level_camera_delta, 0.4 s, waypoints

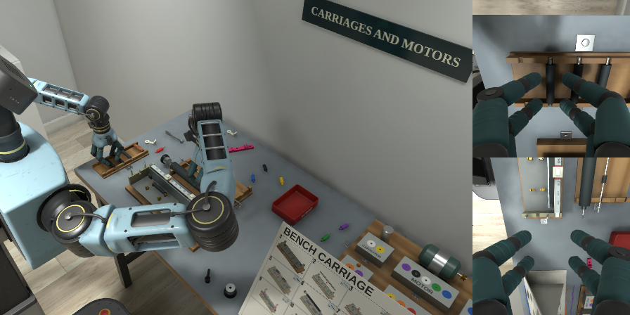R -57 798 804, 0 100 0, 71 0 70, 44, tips 18 -30 131, 19 30 131, -19 30 131, -19 -30 131. L -443 995 1109, 0 100 0, 71 0 70, 22, tips 19 20 131, 19 -19 131, -19 -19 131, -19 19 131. Base. Camera 1039, 2 66 75, 100 -3 0

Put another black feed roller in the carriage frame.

R500500500500500500501t500500500i500500500m500500500r500500500 L499515499500499500493t500497500i500504500m500504500r500496500 B500500500
